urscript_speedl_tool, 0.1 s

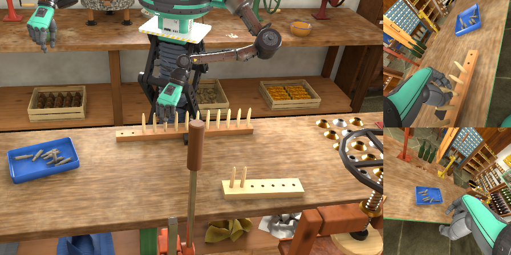R -479 584 1246, 0 100 0, -22 0 -98, 19, tips 15 23 125, 15 70 125, 6 44 74, -10 41 66, -21 39 59. L -55 817 1177, 3 100 5, 50 -5 87, 4, tips 15 -39 124, 22 -58 123, 4 -58 121, -10 -41 66, -21 -39 60. Base. Camera 913, 3 59 81, 100 -6 0

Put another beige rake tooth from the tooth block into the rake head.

speedl(in_tool([0.000, 0.000, 0.000, 0.00, 0.00, 0.00]), a=5) # right
rq_move(207) # right
set_thumb([0.000, 0.000, 0.000]) # right
set_index([0.000, 0.000, 0.000]) # right
set_middle([0.000, 0.000, 0.000]) # right
set_ring([0.000, 0.000, 0.000]) # right
set_little([0.000, 0.000, 0.000]) # right
speedl(in_tool([0.001, 0.010, 0.023, 0.00, 0.00, 0.00]), a=5) # left
rq_move(255) # left
set_thumb([0.000, 0.000, 0.000]) # left
set_index([0.000, 0.000, 0.000]) # left
set_middle([0.000, 0.000, 0.000]) # left
set_ring([0.000, 0.000, 0.000]) # left
set_little([0.000, 0.000, 0.000]) # left
set_base([0.000, 0.000, 0.00])
